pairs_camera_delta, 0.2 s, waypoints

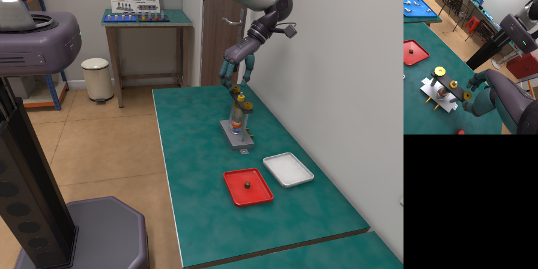R 105 -153 765, -3 80 60, -92 21 -33, 32, tips 15 23 124, 24 71 125, 6 71 125, -10 40 66, -21 39 59. Base. Camera 485, 5 -81 -59

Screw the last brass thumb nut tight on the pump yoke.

position x=+0 y=-1 z=+0 rotation rx=+1.0 ry=-31.3 rz=-22.8 thumb thumb_x=+0 thumb_y=+0 thumb_z=+0 middle middle_x=+0 middle_y=+0 middle_z=+0 ring ring_x=+0 ring_y=+1 ring_z=-1 little little_x=+0 little_y=+0 little_z=-1
